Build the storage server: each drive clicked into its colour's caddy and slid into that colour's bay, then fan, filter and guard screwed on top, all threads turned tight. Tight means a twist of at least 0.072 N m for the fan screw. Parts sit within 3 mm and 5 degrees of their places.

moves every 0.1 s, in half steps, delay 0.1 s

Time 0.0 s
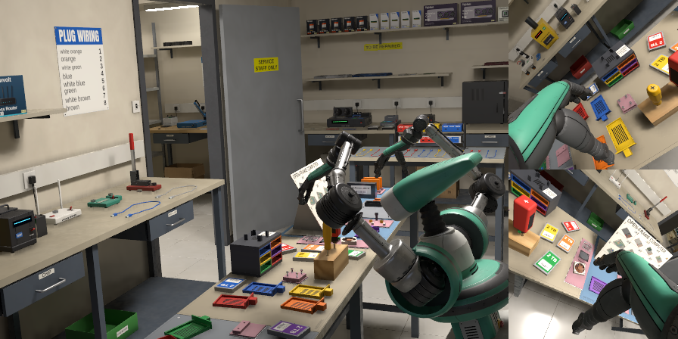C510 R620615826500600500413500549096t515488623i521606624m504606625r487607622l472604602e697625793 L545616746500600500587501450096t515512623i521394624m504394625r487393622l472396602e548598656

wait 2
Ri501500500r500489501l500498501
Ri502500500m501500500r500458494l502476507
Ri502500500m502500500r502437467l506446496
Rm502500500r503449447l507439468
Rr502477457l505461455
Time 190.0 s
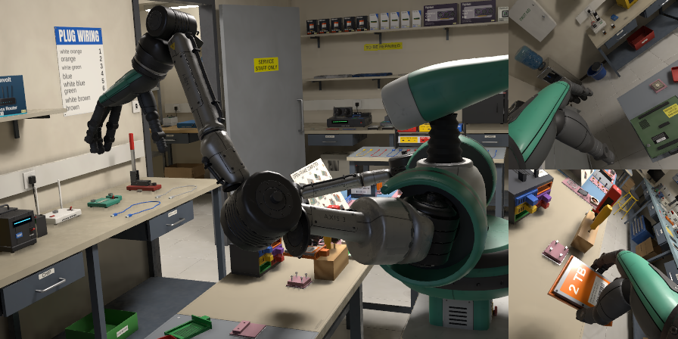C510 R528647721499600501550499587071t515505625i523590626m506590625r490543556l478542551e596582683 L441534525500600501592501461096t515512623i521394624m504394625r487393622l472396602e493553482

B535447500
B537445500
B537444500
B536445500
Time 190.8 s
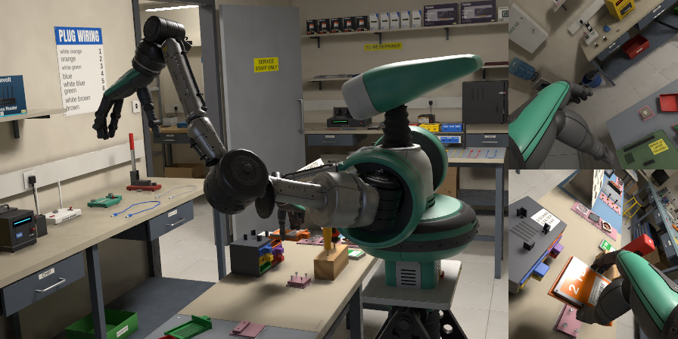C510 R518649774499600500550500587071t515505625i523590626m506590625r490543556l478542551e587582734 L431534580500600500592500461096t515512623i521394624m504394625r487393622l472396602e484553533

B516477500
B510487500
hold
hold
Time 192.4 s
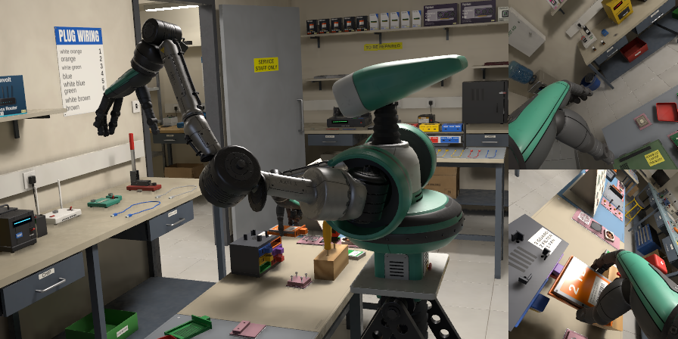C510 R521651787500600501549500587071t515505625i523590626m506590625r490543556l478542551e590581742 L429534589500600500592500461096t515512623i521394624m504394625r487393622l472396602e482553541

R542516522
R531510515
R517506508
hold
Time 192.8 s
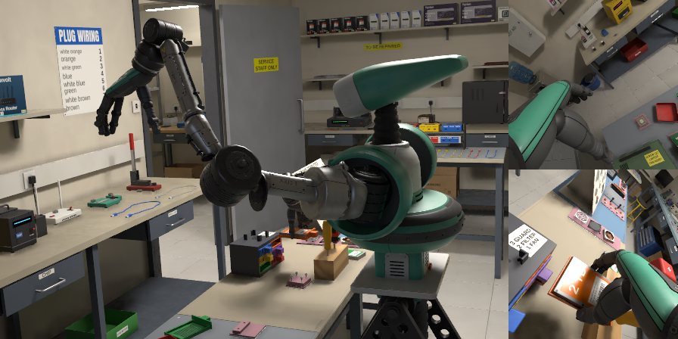C510 R529655791499600500548500588071t515505625i523590626m506590625r490543556l478542551e595581742 L429534589500600500592500461096t515512623i521394624m504394625r487393622l472396602e482553541

R500498500
hold
hold
hold
R493512504499500498500
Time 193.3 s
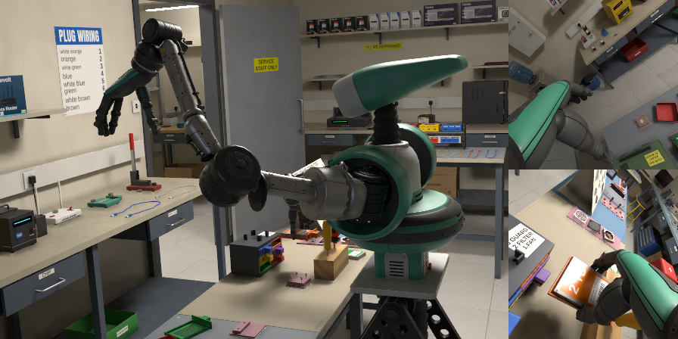C510 R529655791499600500548500588071t515505625i523590626m506590625r490543556l478542551e595581742 L429534589500600500592500461096t515512623i521394624m504394625r487393622l472396602e482553541

R483530512497500493500
R476540515496500493500
R476538515496500493500
R478526513497500495500
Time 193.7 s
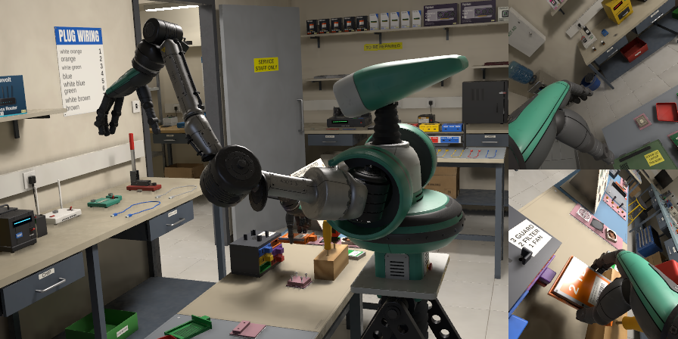C510 R526662794503600498548501588071t515505625i523590626m506590625r490543556l478542551e586585741 L429534589500600500592500461096t515512623i521394624m504394625r487393622l472396602e482553541

R481514512
hold
R498498501
hold
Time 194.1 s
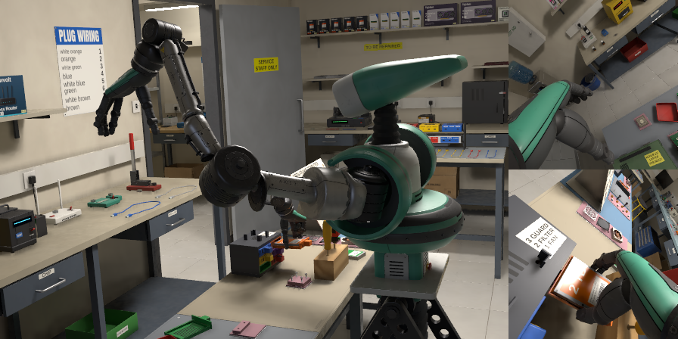C510 R523665796505600497548501588071t515505625i523590626m506590625r490543556l478542551e582587741 L429534589500600500592500461096t515512623i521394624m504394625r487393622l472396602e482553541

hold
hold
R496498501
R491498504
R488498506
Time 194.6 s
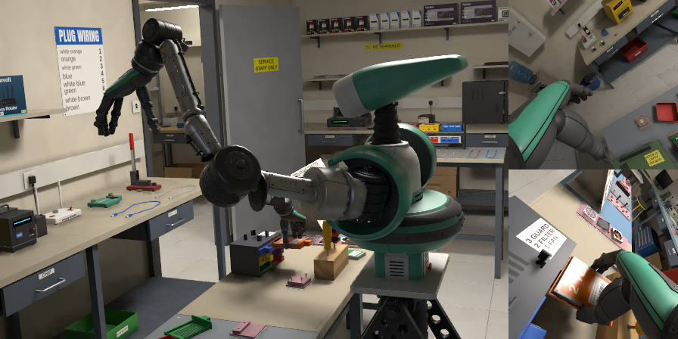C510 R522665796504600497548501588071t515505625i523590626m506590625r490543556l478542551e581587740 L429534589500600500592500461096t515512623i521394624m504394625r487393622l472396602e482553541

R490498506
R491498504500502502500
R491498504
R490498506501500502500
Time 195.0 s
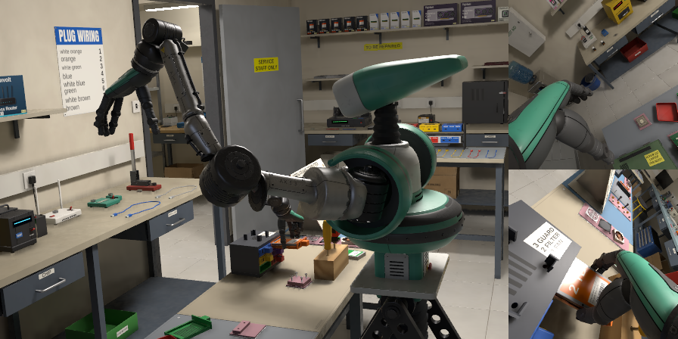C510 R520665797504600496549501587071t515505625i523590626m506590625r490543556l478542551e578588740 L429534589500600500592500461096t515512623i521394624m504394625r487393622l472396602e482553541

R488498506
R488498506
R491498504
R491498504
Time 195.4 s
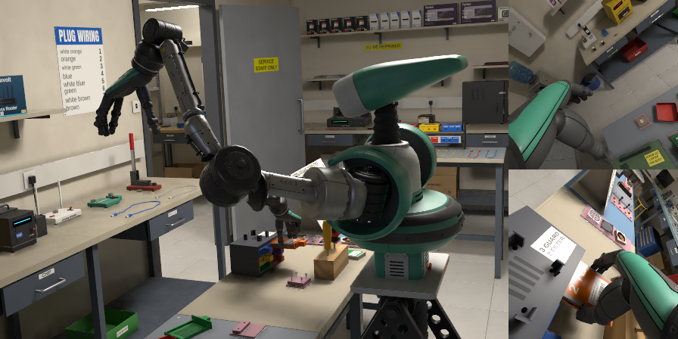C510 R517665798503600497548501587071t515505625i523590626m506590625r490543556l478542551e575589739 L429534589500600500592500461096t515512623i521394624m504394625r487393622l472396602e482553541

R491498504
R490496506501500502500
R491496504
R491498504
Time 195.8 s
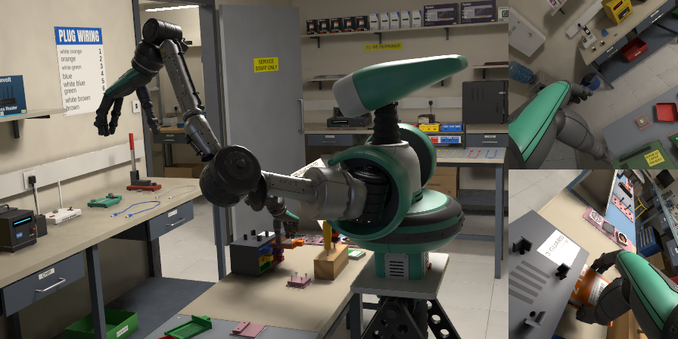C510 R516665800502600498548501587071t515505625i523590626m506590625r490543556l478542551e573589738 L429534589500600500592500461096t515512623i521394624m504394625r487393622l472396602e482553541

R489498504
hold
hold
hold
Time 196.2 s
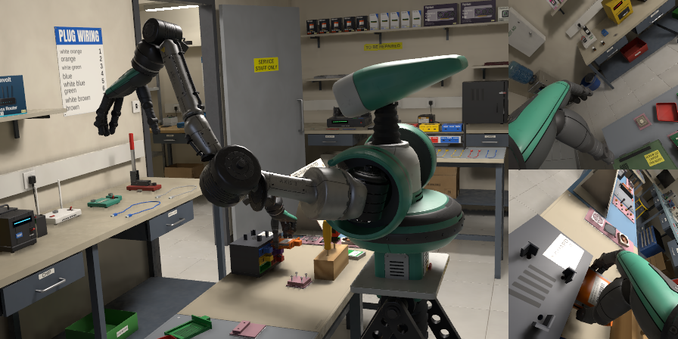C510 R514665800502600498548501587071t515505625i523590626m506590625r490543556l478542551e571590738 L429534589500600500592500461096t515512623i521394624m504394625r487393622l472396602e482553541

Rt502541492i499478498
R500498500t500520499i500489500m500491499
Rt500499500i499500500m500500501
R500498498i500501500m500501500
Rt500499500i500502500m500501500
Rt500499500i500502500m500502499
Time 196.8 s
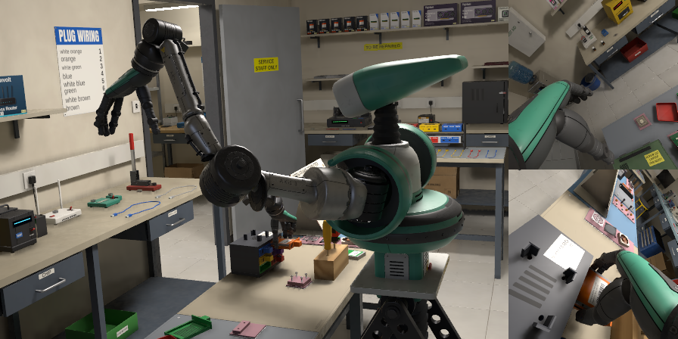C510 R514665800502600498548501587074t515503625i523592625m506591626r490543556l478542551e571590738 L429534589500600500592500461096t515512623i521394624m504394625r487393622l472396602e482553541

Rt500497500i500503500m500504500
Rt500496500m500502500r500499501l500499501
Ri500501500r500499502l500500503
R500492500t500499500r500498506l501498505
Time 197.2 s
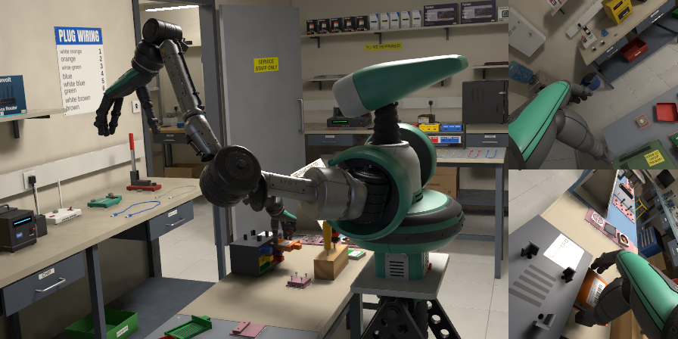C510 R514665800502600498548501587081t515499625i523595625m506594625r490543556l478541552e571590738 L429534589500600500592500461096t515512623i521394624m504394625r487393622l472396602e482553541

R500478500r500499504l500499503
R507468489t500501500r500499506l501498504e522478511
R520468474r500499505
R536478453501500502500l501499503
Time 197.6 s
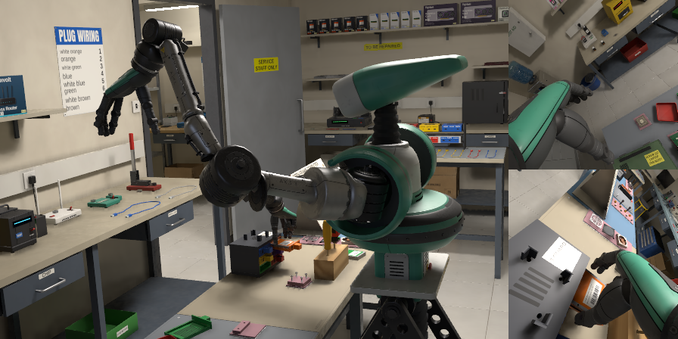C510 R515661799502600498548501587081t515499625i523595625m506594625r490541563l478539557e576586740 L429534589500600500592500461096t515512623i521394624m504394625r487393622l472396602e482553541

R546490437
R552500428501500504500r500500501
R555502424l500500501
R545514439500498502500
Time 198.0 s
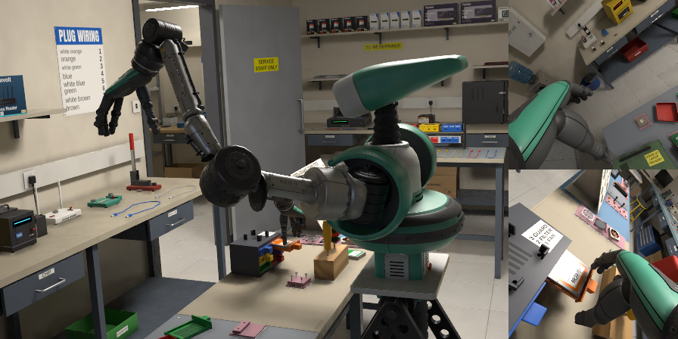C510 R524659786499600500548501588080t515499625i523595625m506594625r490540566l479539559e593583742 L429534589500600500592500461096t515512623i521394624m504394625r487393622l472396602e482553541

R528534459
R508542481500500502500
R492534498
R484516509501500504500
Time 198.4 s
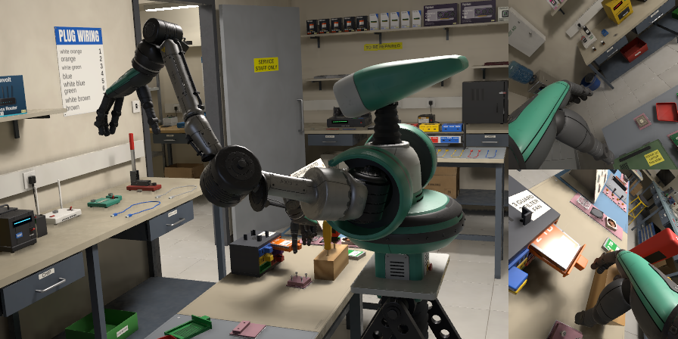C510 R529665778498600500548501588080t515499625i523595625m506594625r490540566l479539560e595584742 L429534589500600500592500461096t515512623i521394624m504394625r487393622l472396602e482553541

R481500510503500505500
R479492512505500505500
R472490514504500507500i501500500
R464494520504500509500
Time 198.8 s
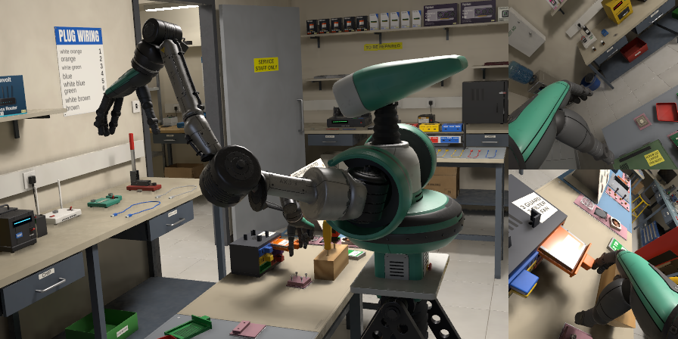C510 R525666781495600502548501588080t515499625i523595625m506594625r490540566l479539560e593585742 L429534589500600500592500461096t515512623i521394624m504394625r487393622l472396602e482553541

R455500525504500509500i501500500e467504499
R455504525506500510500
R460502522506500510500i502499500
R469502517
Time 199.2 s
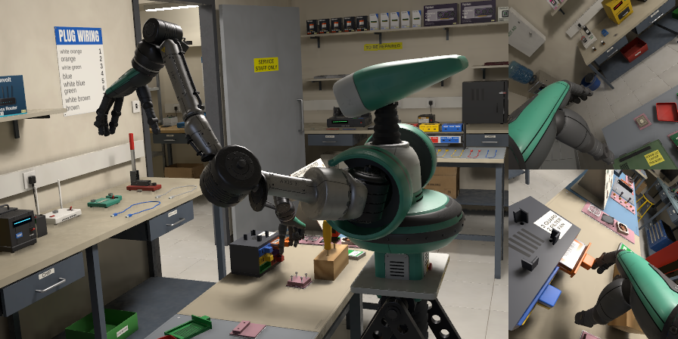C510 R516666786488599505548501588080t515499625i523595625m506594625r490540566l479539560e586586741 L429534589500600500592500461096t515512623i521394624m504394625r487393622l472396602e482553541

R477500511503498505500
R486500507
hold
Ri500499500
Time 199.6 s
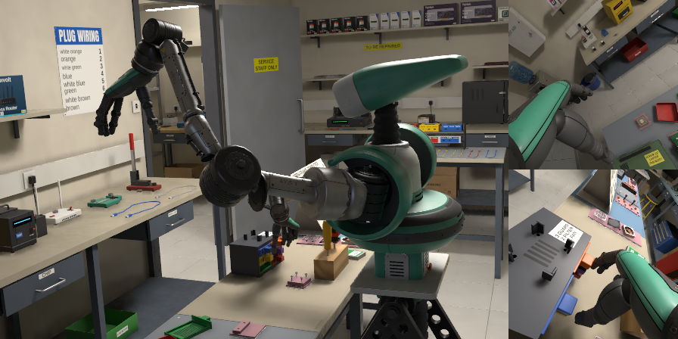C510 R512666788485599507548501588080t515499625i524594625m506594625r490540566l479539560e584587741 L429534589500600500592500461096t515512623i521394624m504394625r487393622l472396602e482553541

hold
Rt500499500
R511490496500500500500t500501500
R527478490
R540454495t500501500
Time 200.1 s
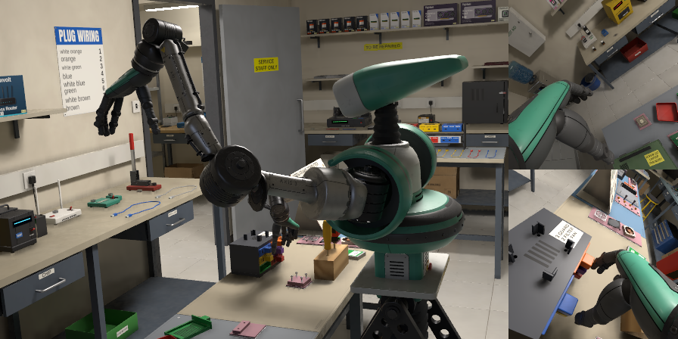C510 R513665787485599507548501588080t515500625i524594625m506594625r490540566l479539560e587586741 L429534589500600500592500461096t515512623i521394624m504394625r487393622l472396602e482553541

R545428508500502502500i499500500
R547406517501504502500
R550394522
R556392523500502500500
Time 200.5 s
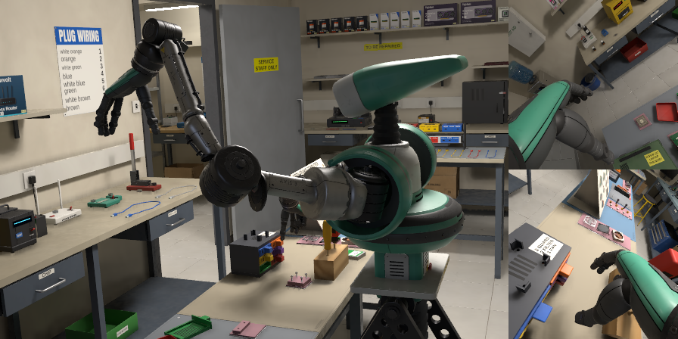C510 R522649789484598508549501587079t515500625i523594625m506594625r490540566l479539560e600579742 L429534589500600500592500461096t515512623i521394624m504394625r487393622l472396602e482553541

R560394526500502502500
R569402530501504502500
R580414537
R595438543501504502500
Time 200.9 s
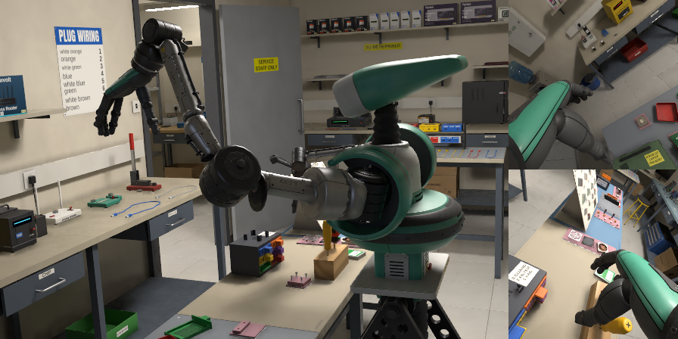C510 R536627796483598510551501586079t515500625i523594625m506594625r490540566l479539560e614572739 L429534589500600500592500461096t515512623i521394624m504394625r487393622l472396602e482553541

R606466547
R613488551e571488469
R615498553502502500500e563488465
R615506553501504502500e555490468
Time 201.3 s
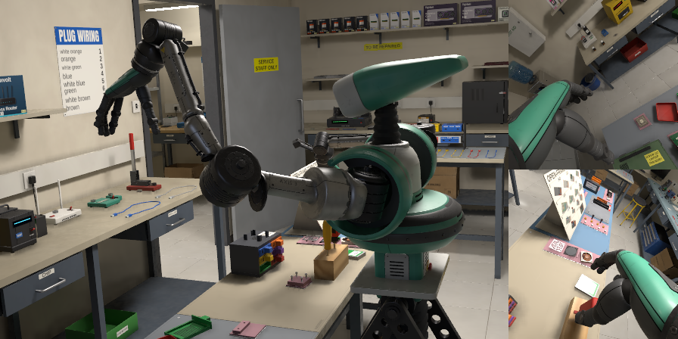C510 R558621806482598510552501586079t515500625i523594625m506594625r490540566l479539560e628569733 L429534589500600500592500461096t515512623i521394624m504394625r487393622l472396602e482553541

R613514551501504502500
R595540543501504502500
R571578531504504501500
R543606520504504501500
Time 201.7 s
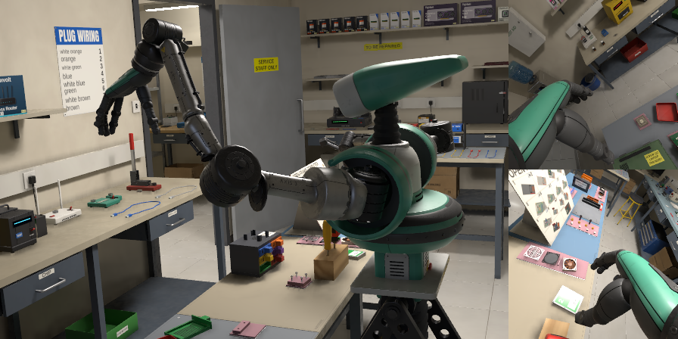C510 R579627816480597512554501584079t515500625i523594625m506594625r490540566l479539560e635567728 L429534589500600500592500461096t515512623i521394624m504394625r487393622l472396602e482553541

R518620510
R503618503501502502500
R500608500501502502500
R500594498502502500500
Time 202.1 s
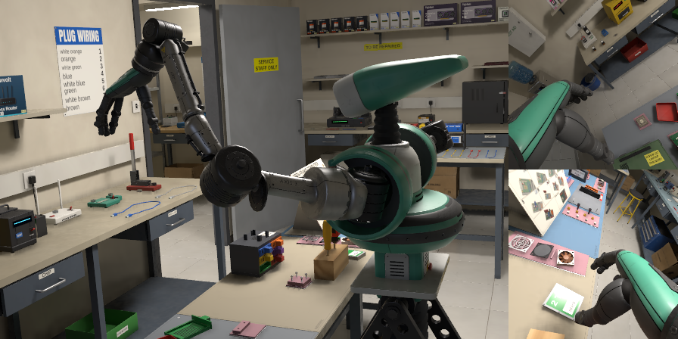C510 R583651818479597513556501583079t515500625i523594625m506594625r490540566l479539560e630569732 L429534589500600500592500461096t515512623i521394624m504394625r487393622l472396602e482553541

R499580498502502500500
R498562500502502500500
R500546500
R500528500
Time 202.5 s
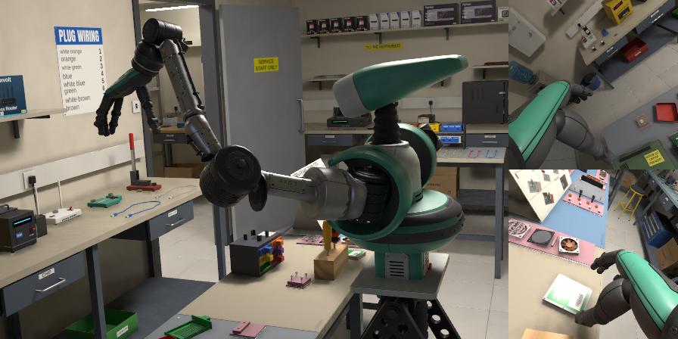C510 R583667818479597514557500582079t515500625i523594625m506594625r490540566l479539560e623573736 L429534589500600500592500461096t515512623i521394624m504394625r487393622l472396602e482553541

R500512500
R498502500
hold
hold
R495508503
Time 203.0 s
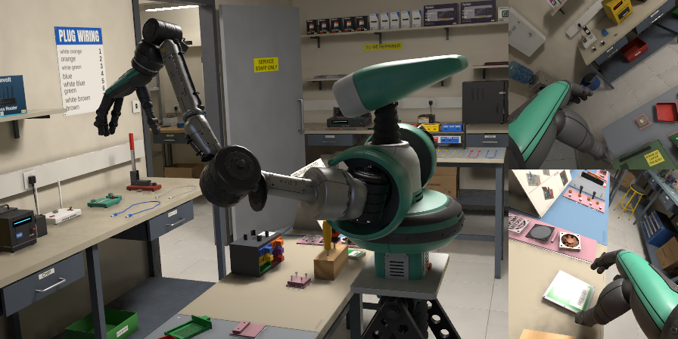C510 R583670818479597515557500582079t515500625i523594625m506594625r490540566l479539560e622573736 L429534589500600500592500461096t515512623i521394624m504394625r487393622l472396602e482553541

R488524509500502500500
R485542513
R487552511502502500500
R492552506502502500500
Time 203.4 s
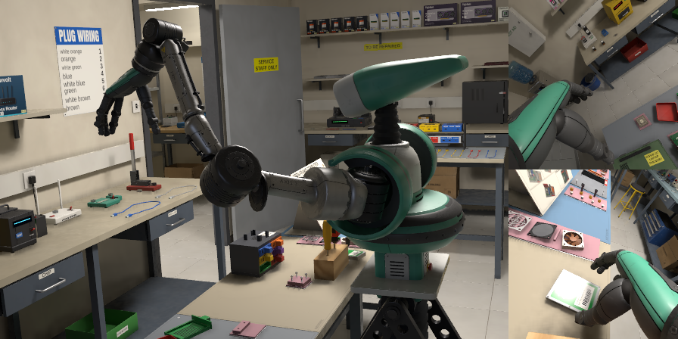C510 R581676820479597515558500582079t515500625i523594625m506594625r490540566l479539560e615577739 L429534589500600500592500461096t515512623i521394624m504394625r487393622l472396602e482553541

R496544501
R500534500
R500526500
R500516500
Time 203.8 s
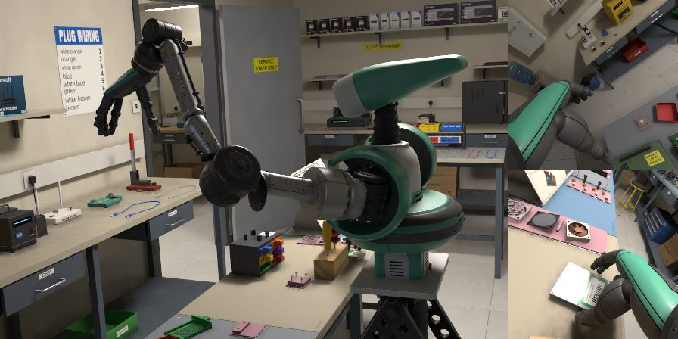C510 R580685820479597515558500581079t515500625i523594625m506594625r490540566l479539560e609582740 L429534589500600500592500461096t515512623i521394624m504394625r487393622l472396602e482553541

hold
hold
hold
Rt500502500i500496500m500496500
Rt500508500i500491500m500491500
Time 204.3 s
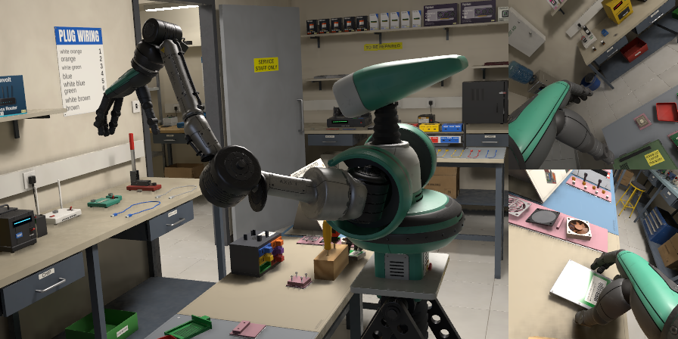C510 R580686820479596516559499581079t515500625i523593625m507594625r490540566l479539560e609582740 L429534589500600500592500461096t515512623i521394624m504394625r487393622l472396602e482553541

Rt500511500i500488500m500488500
Rt500510499i500495500m499488500
Rt500506500i500496500m499497500
Rt501521499i499489500m499492499r500500497l500501498
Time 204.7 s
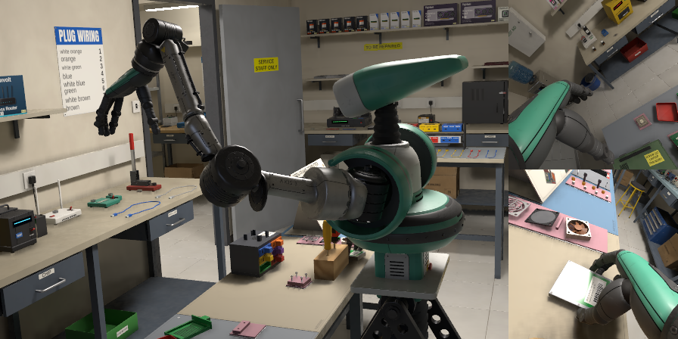C510 R580686821479597516559499581067t515506624i524587625m507588625r490540566l479539560e609582740 L429534589500600500592500461096t515512623i521394624m504394625r487393622l472396602e482553541

Rt503536495i499481499m499485498l501500497
Rt503538493i499479498m499482497r500500497l501501497
Rt503539492i498476498m499480497r500500497l501501497
Ri498476497r500500497
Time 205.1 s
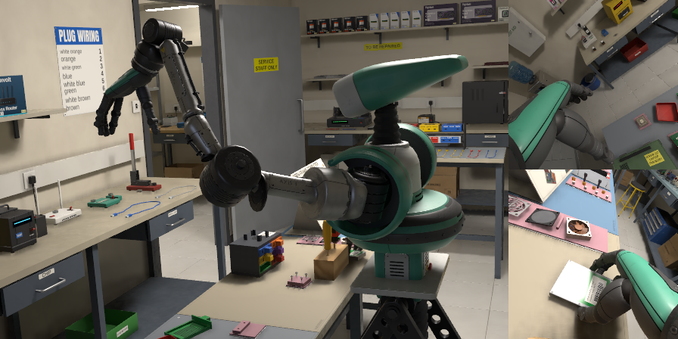C510 R580686821479597516559499581064t515509625i524587625m507588625r490540563l479539557e609582740 L429534589500600500592500461096t515512623i521394624m504394625r487393622l472396602e482553541

Rr500500497l500500498
Rr500500497l500500498
R499500498
R499496498r500501497l500501498
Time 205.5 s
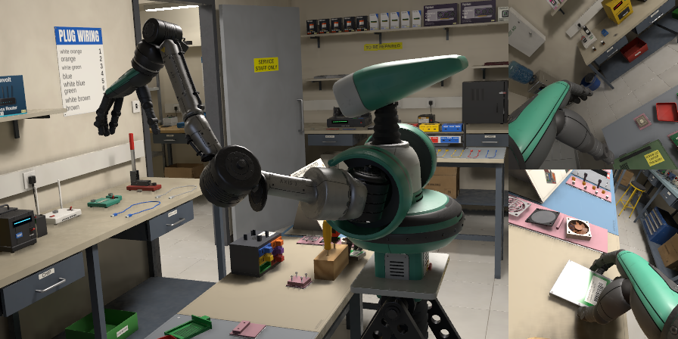C510 R580686821479596516559499581064t515509625i523587625m507588625r490540559l479540554e609582740 L429534589500600500592500461096t515512623i521394624m504394625r487393622l472396602e482553541

R498486500
R500466500
R502444500500498500500t504539491r499501499l500501499
R502422499500492500500
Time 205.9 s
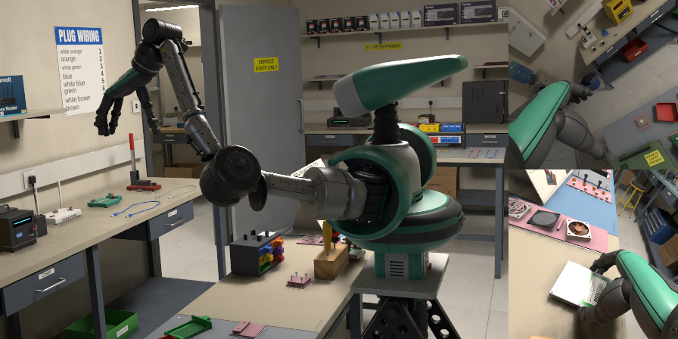C510 R580682820479597515558500581064t515508625i523587625m506587625r490541557l479541552e613579739 L429534589500600500592500461096t515512623i521394624m504394625r487393622l472396602e482553541

R502402499500488502500
R502386499500484502500r500502499e571464469 Le500502500
R502376500500480500500e572472465
R500372500498480500500
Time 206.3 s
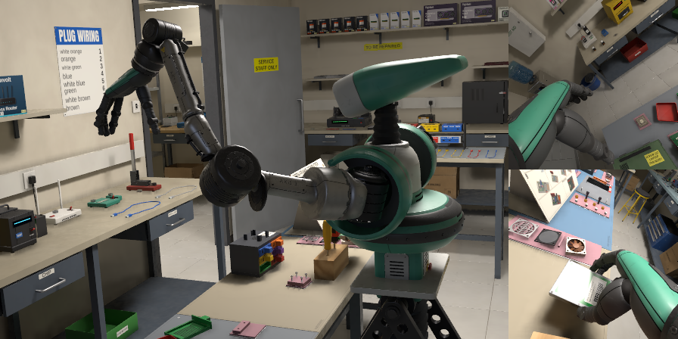C510 R580661820477596514550500586064t516508625i523587625m506587625r490543556l478542551e627571734 L429534589500600500592500461096t515512623i521394624m504394625r487393622l472396602e482553541

R496370499498480500500
R485372492500478502500
R466380486500474502500
R438400475500472500500
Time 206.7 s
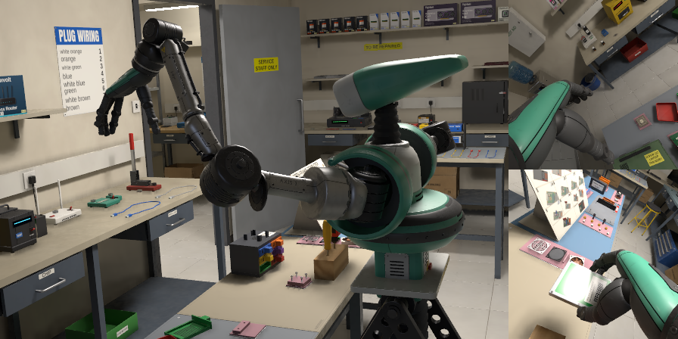C510 R578634820476597510536500593064t516508625i523587625m506587625r490543556l478542551e636567728 L429534589500600500592500461096t515512623i521394624m504394625r487393622l472396602e482553541

R410426465500472500500
R391458456500474500500
R382482452500478500500
R380496452500478502500
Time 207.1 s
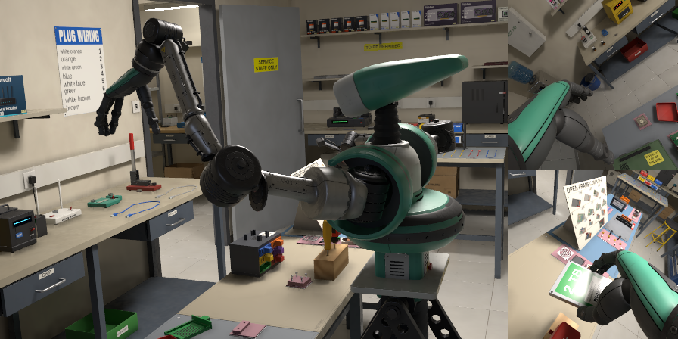C510 R559621811475597505517500598064t516508625i523587625m506587625r490543556l478542551e632567730 L429534589500600500592500461096t515512623i521394624m504394625r487393622l472396602e482553541

R380498450500478502500
R386498445500480500500
R398496443500482500500
R439498463500488502500t502539491
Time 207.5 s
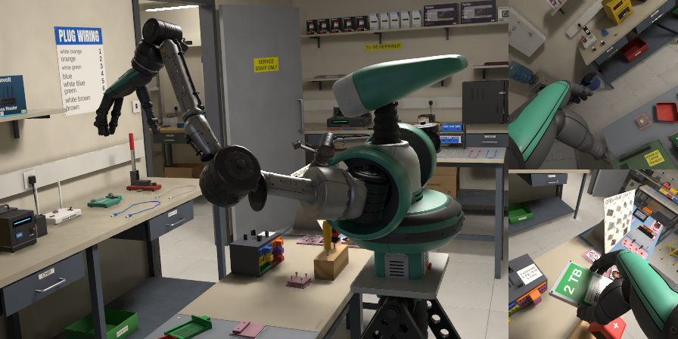C510 R535621800474597501503500600064t516508625i523587625m506587625r490543556l478542551e622570736 L429534589500600500592500461096t515512623i521394624m504394625r487393622l472396602e482553541

R478498487
hold
hold
hold
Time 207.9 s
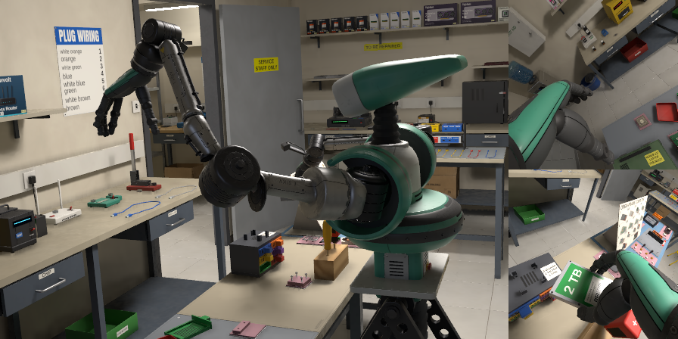C510 R529621797474596500499500600064t515508624i523586625m506587625r490543556l478542551e621570737 L429534589500600500592500461096t515512623i521394624m504394625r487393622l472396602e482553541

R495498495500498500500
R461498464500492500500
R426498429500484500500
R415498404500480498500
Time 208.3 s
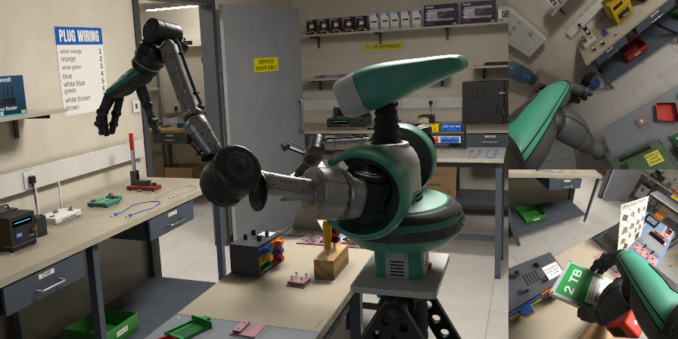C510 R524621792473596498495500600064t515508624i523586625m506587625r490543556l478542551e618571738 L429534589500600500592500461096t515512623i521394624m504394625r487393622l472396602e482553541

R424498394500480498500
R436498387500482500500
R443498384500482502500
R447498383500482500500
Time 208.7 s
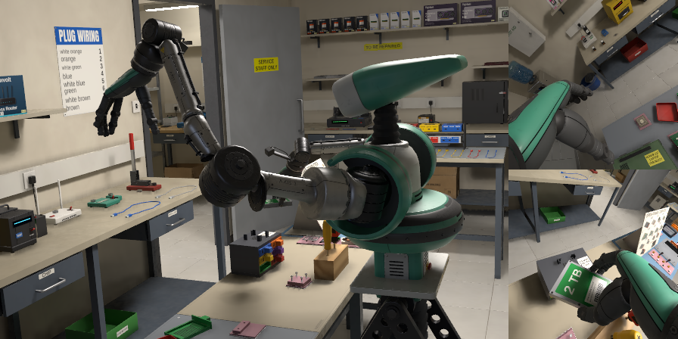C510 R509621769475597495481500598064t515508624i523586625m506587625r490543556l478542551e612572740 L429534589500600500592500461096t515512623i521394624m504394625r487393622l472396602e482553541

R447498383500482500500
R445498383500482500500e448508513
R445500383498484500500e440508511
R442504386500482500500e426512508
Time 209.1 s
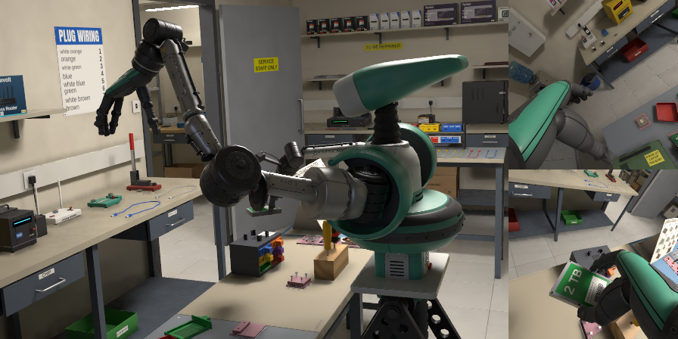C510 R498621744475597492469500595064t515508624i523586625m506587625r490543556l478542551e601575742 L429534589500600500592500461096t515512623i521394624m504394625r487393622l472396602e482553541

R442516388500482500500e419514504
R439528391500480500500e414518499
R435540399498480501500e412524492
R433556408498480500500e413530486
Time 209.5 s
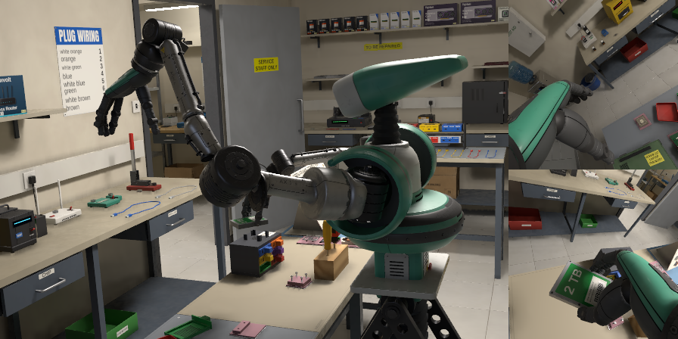C510 R486625721477597489456500590064t515508624i523586625m506587625r490543556l478542551e583579742 L429534589500600500592500461096t515512623i521394624m504394625r487393622l472396602e482553541

R431566416500480500500e416534481
R430570422500478502500e420536473
R431576424500478502500e423536468
R431576426500480502500
